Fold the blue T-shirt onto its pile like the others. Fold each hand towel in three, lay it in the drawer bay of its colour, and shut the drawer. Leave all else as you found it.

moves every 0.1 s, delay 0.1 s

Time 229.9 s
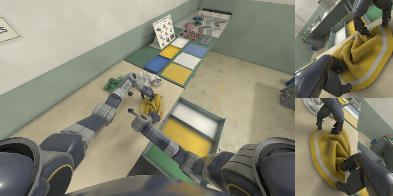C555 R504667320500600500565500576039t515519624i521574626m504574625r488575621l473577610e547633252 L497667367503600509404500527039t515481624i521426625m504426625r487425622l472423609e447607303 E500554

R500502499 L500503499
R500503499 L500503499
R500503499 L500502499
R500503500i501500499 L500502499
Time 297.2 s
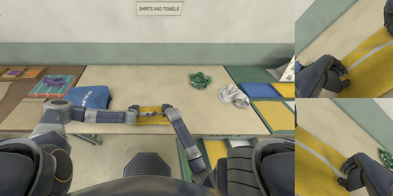C555 R529673337500600501501499600017t515531624i521563626m504563626r487563622l473565610e557633238 L479673335500600501500501400015t515468624i521438626m503438625r488437622l472435609e405593299 E500554

R496500484i500499499 L496500486i500499500
R494500480 L494501481
R494501478 L494501479i500499500m501500500
R494501478t500499500i500499500m501500500 L495500479
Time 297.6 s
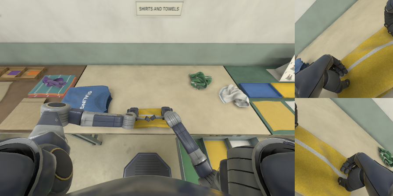C555 R527673330500600501501499600016t515532624i521563625m504563626r487563622l473565610e565632235 L477673329500600501500501400016t515469624i521438625m504438626r488437622l472435609e403594296 E500554

R494500479 L495501480499500501500i500499500
R494501479 L494501480
R494501479t499499501i500499500m499500500 L494501480
R494501478 L494501479
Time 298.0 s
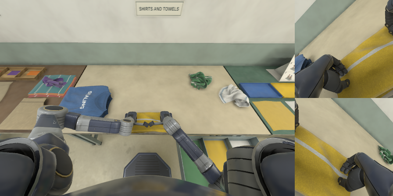C555 R525673321500600501501499600016t515532624i521563625m505563626r487563622l473565610e573629233 L475673320500600500500500400016t515469624i521438625m504438626r488437622l472435609e400595293 E500554

R494501478 L494501479m500500499
R494500479i500499500 L495501480
R495501483t500498500 L496501484
R497501487499500500500 L497500488m499500500
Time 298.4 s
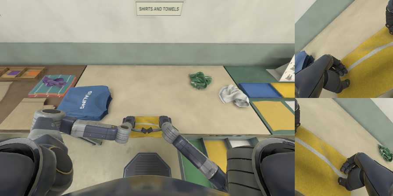C555 R522673313500600501501499600016t515532625i521562625m504563625r487563622l473565610e579627231 L472673312500600500500500400016t515469624i521438625m504438625r488437622l472435609e398596290 E500554

Ri500499500 L498500493
R499501497 L499501497
hold
Rm500499500
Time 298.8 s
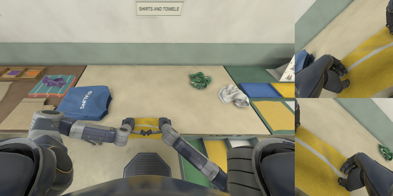C555 R522673310500600500501500600016t515531625i521562625m504562625r487563622l473565610e580626231 L472673310500600500500500400016t515469624i521438625m504438625r488437622l472435609e397597289 E500554

Lm500501501
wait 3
R501487499500499500500t500499500 L500486499500501500500m501500500
R502475498m500501500 L500473498
R501480499t500501500 L500480498
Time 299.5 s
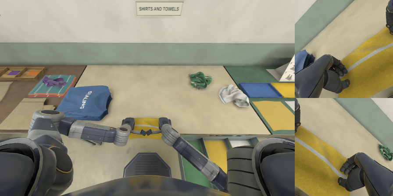C555 R522671310500600500500500600016t515531625i521561625m504562625r487562622l473565610e580626231 L472671310500600500499500400016t515469625i521438625m504438626r488437622l472435609e396596289 E500554

Ri500501500 L500493499t500499500i500501500e501496504
hold
hold
hold
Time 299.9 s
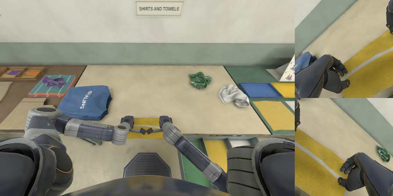C555 R522666310500600500500500600016t515531625i521562625m504563625r487562622l473565610e580626231 L472665310500600500499500400016t515469625i521438625m505438626r488437622l472435609e396593290 E500554

hold
hold
hold
hold
Le498507491
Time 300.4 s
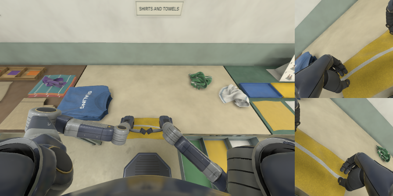C555 R522666310500600500500500600016t515532625i521562625m504563625r487562622l473565610e580626231 L472665310500600500499500400015t515469625i521438625m505438626r488437622l472435609e396593290 E500554

Le494519476
Le494526465
Le497526462
Le500525461
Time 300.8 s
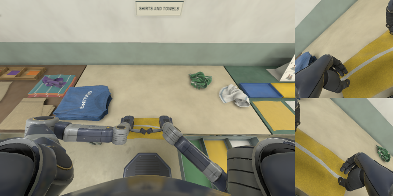C555 R522665310500600500500500600016t515532625i521562625m504563625r487562622l473565610e580626231 L472665310500600500499500400015t515469625i521438625m505438626r488437622l472435609e393600281 E500554

Le503525461
Le507523462
Le509521463
Le512519464
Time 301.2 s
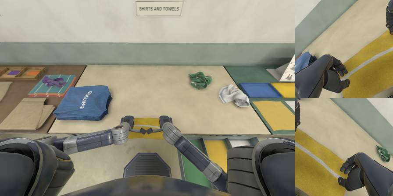C555 R522666310500600500500500600016t515532625i521562625m504563625r487562622l473565610e580626231 L472665310500600500499500400015t515469625i521438625m505438626r488437622l472435609e394611264 E500554

Le514517465
Le516515467
Le517514469
Le518512472
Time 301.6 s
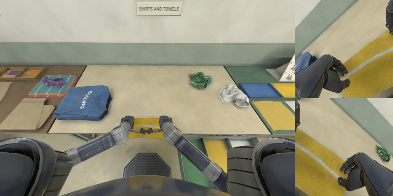C555 R522666310500600500500500600016t515532625i521562625m504563625r487562622l473565610e580626231 L472665310500600500499500400015t515469625i521438625m505438626r488437622l472435609e400619248 E500554

Le518509475
hold
hold
L500500499e502501498
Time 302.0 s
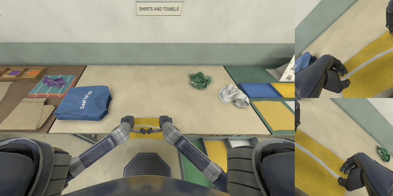C555 R522666310500600500500500600016t515532625i521562625m504563625r487562622l473565610e580626231 L472665310500600500499500400015t515469625i521438625m505438626r488437622l472435609e407623238 E500554

hold
hold
R501497495503499501500t500496500i500504500m500504500r500504500l500504500 L498495497501500500500t500503500i500496500m499496500r500497500l500497500
R502494490508499501500t500488500i500512500m500512500r500513500l500510500 L495490495t500512500i500488500m499488500r500490500l501489500e489494503
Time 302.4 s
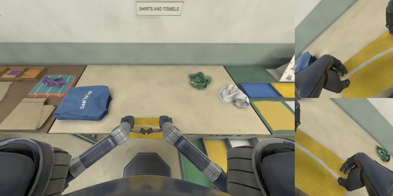C555 R522666310500600500500500600016t515532625i521562625m504563625r487562622l473565610e580626231 L472666310500600500499500400015t515469625i521438625m505438626r488437622l472435609e407623238 E500554

R503492484512498500500t500480500i500520500m500515500r500520500l499517500 L491485493502500500500t500520500i500480500m500480500r500484500l500483500e481489507
R502490480515498500500t500476500i500523500m500518501r500518501l499522499e533478493 L489481492503500500500t500524500i500476500m500476500r500478500l499480500e477484508
R502489479517498501500m500517500r500514500l500516498 L488479492503500500500r500483500l500486499e477482508
R502489479517497501500r500509499 L488478492503499500500m500492499r500489499e477482509
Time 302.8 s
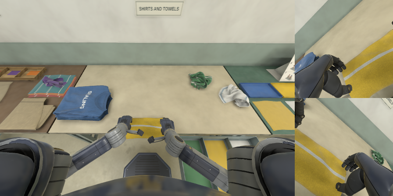C555 R523662305499599517498483598054t515512625i521583626m504579626r487582622l471584610e591619228 L468659308500600503499503400055t515488625i521417626m504417626r487420622l472416610e400618240 E500554

R502490479517497501500l501502499 L488479492503499500500l501496499e478480510
R502490479516497501500i500501500 L488480492503500501500e479479509
R502492483513498501500r500501500 L490484493e483482507
R501495489509499501500 L493489495501500500500e488487505
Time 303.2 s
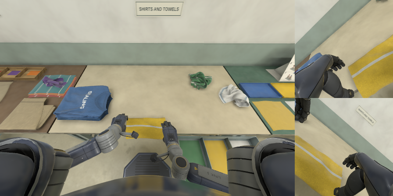C555 R524657297497591542494458591073t515503625i521590626m504590625r487591621l473590609e601610226 L463650305499600508499508400072t515497625i521409625m504410625r487409621l473410609e390609244 E500554

R501497495505499500500 L496495498e494493503
L499499499
hold
hold
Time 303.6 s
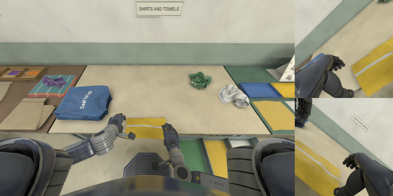C555 R524656294495587550492450586073t515503625i521591626m504591625r487591621l473590609e603608226 L461647304499600509499509400072t515497625i521409625m504410625r487409621l473409609e386605245 E500554

R500500499
L500499500
L501498501501500500500
L503497503
L504496505501501499500
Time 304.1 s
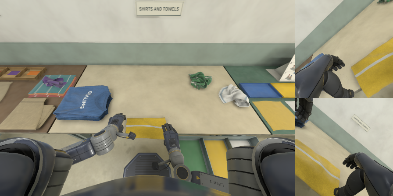C555 R524656294495587550492450586073t515503625i521591626m504591625r487591621l473590609e603608226 L461647304499600510499509400072t515497625i521409625m504410625r487409621l473409609e387606245 E500554

L505495507502501499500
L506494509503501499500
L507492510503502499500
L508491512503502499500
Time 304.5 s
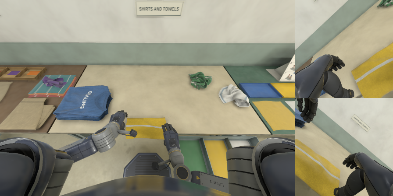C555 R524656294495587550492450586073t515503625i521591626m504591625r487591621l473590609e603608226 L464644308501599512498512401072t515497625i521409625m504410625r487409621l473409609e388608247 E500554

L509490513504502498500
L510488514504502497500
L511486515504501497500
L511485516504501497500
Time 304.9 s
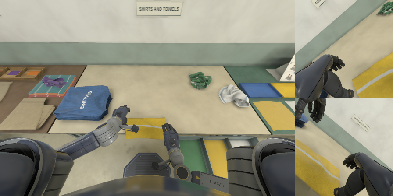C555 R524656294495587550492450586073t515503625i521591626m504591625r487591621l473590609e603608226 L468639315505598517495518402072t515497625i521409625m504410625r487409621l473409609e392611250 E500554

L512484516504502497500
L512484516505502497500e516513505
L511483516505501496500e518514504
L511482516504501496500e519513505
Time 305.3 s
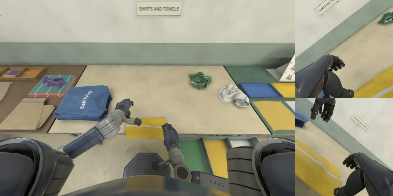C555 R524656294495587550492450586073t515503625i521591626m504591625r487591621l473590609e603608226 L473632323510597523494524403072t515497625i521409625m504409625r487409621l473409609e398617253 E500554

L511482515503502496500e520512504
L510482515503501495500e521513503
L508483514503501494500e522513502
L507484513503501495500e524513500
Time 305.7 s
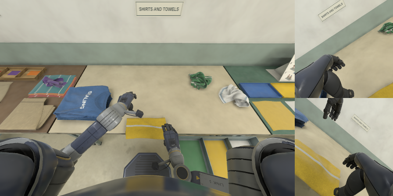C555 R524656294495587550492450586073t515503625i521591626m504591625r487591621l473590609e603608226 L478625330517595527494528404072t515497625i521409625m504409625r487409621l473409609e408623255 E500554

L506485512502500495500e526512499
L505488511501500494500e527511497
R500500499 L503491509501500494500e527511494
L500494507500500494500e528511491
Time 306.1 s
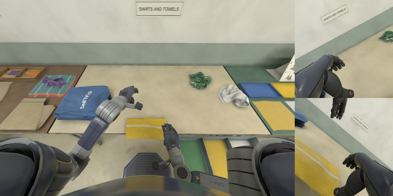C555 R524656294495587550492450586073t515503625i521591626m504591625r487591621l473590609e603608226 L481619336525592529496531405072t515497625i521409625m504409625r487409621l473409609e419628255 E500554

L498498506498500494500e529509489
L497502504497500494500e530507487
L496506502497500495500e530506484
L494511499496499495500e528505482
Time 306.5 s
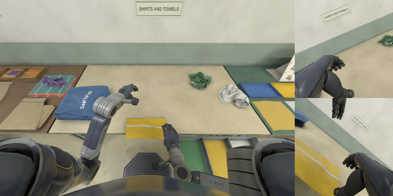C555 R524656294495587549492450586073t515503625i521591626m504591625r487591621l473590609e603608226 L480619338534591525498527404072t515497625i521409625m504409625r487409621l473409609e431632251 E500554

L492516496495499496500e527503480
L490521493494499497500
L490524491494499495500
L496519497497496487500e521497474
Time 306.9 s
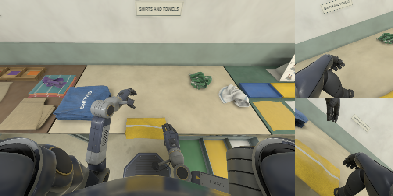C555 R524656294495587550492450586073t515503625i521591626m504591625r487591621l473590609e603608226 L477627336539590518501519402072t515497625i521409625m504409625r487409621l473409609e443634242 E500554

L505507509502491476500e514496476
L506497517506485468500e510496477
L495493519507480466500e509495477
L484494517506478466500e507494477
